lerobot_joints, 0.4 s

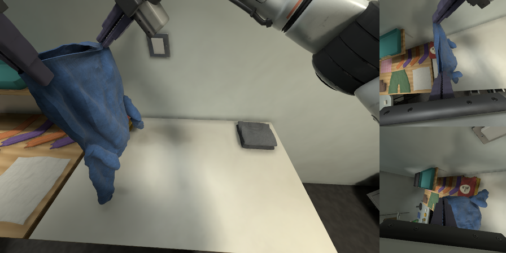R joints 106 -3 -75 55 -69 57 -115, 544 238 467, 18 80 -57, 0 -58 -81, 3. L joints 159 45 -107 117 -60 106 60, 344 245 471, 37 27 -89, 0 -96 -29, 3. Torso joints 396. Base. Head 3 46. Camera 151 4 567, 70 3 -72, 5 -100 0
{"right_j1.pos": 105.8, "right_j2.pos": -3.1, "right_j3.pos": -75.0, "right_j4.pos": 55.3, "right_j5.pos": -69.2, "right_j6.pos": 57.3, "right_j7.pos": -114.9, "right_grip.pos": 3, "left_j1.pos": 158.9, "left_j2.pos": 45.1, "left_j3.pos": -106.6, "left_j4.pos": 117.4, "left_j5.pos": -59.8, "left_j6.pos": 106.1, "left_j7.pos": 60.5, "left_grip.pos": 2, "t1.pos": 396.1, "forward.pos": 0.0, "left.pos": 0.0, "turn_left.pos": 0.0, "pan.pos": 2.9, "tilt.pos": 45.7}

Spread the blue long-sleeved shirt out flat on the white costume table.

{"right_j1.pos": 105.6, "right_j2.pos": -3.7, "right_j3.pos": -75.1, "right_j4.pos": 54.9, "right_j5.pos": -69.4, "right_j6.pos": 57.0, "right_j7.pos": -114.8, "right_grip.pos": 5, "left_j1.pos": 158.8, "left_j2.pos": 45.8, "left_j3.pos": -106.7, "left_j4.pos": 117.9, "left_j5.pos": -60.1, "left_j6.pos": 106.2, "left_j7.pos": 60.3, "left_grip.pos": 0, "t1.pos": 396.1, "forward.pos": 0.0, "left.pos": -0.1, "turn_left.pos": 0.0, "pan.pos": 2.8, "tilt.pos": 45.7}
